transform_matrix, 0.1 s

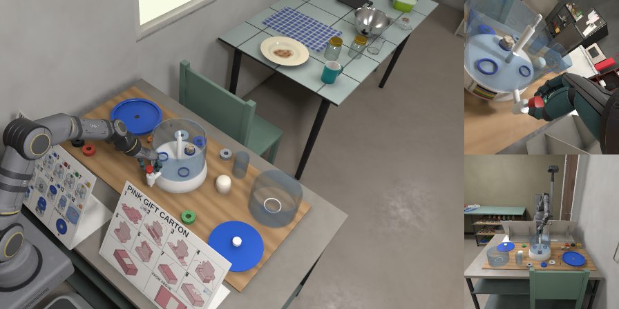R 573 -6 160, -3 0 -100, 64 -77 -1, 21, tips 14 21 105, 20 54 106, 6 56 106. Base. Camera -48 -699 1317, 57 34 -75, 61 -78 11
matrix: 0.770 0.637 -0.026 0.573 0.637 -0.771 -0.004 -0.006 -0.022 -0.013 -1.000 0.160; gripper: 0.021; thumb: 0.014 0.021 0.105; index: 0.020 0.054 0.106; middle: 0.006 0.056 0.106
base: 0.000 0.000 0.000

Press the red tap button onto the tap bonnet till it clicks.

matrix: 0.769 0.638 -0.028 0.573 0.638 -0.770 -0.005 -0.005 -0.025 -0.014 -1.000 0.152; gripper: 0.007; thumb: 0.014 0.030 0.103; index: 0.019 0.049 0.104; middle: 0.005 0.053 0.105
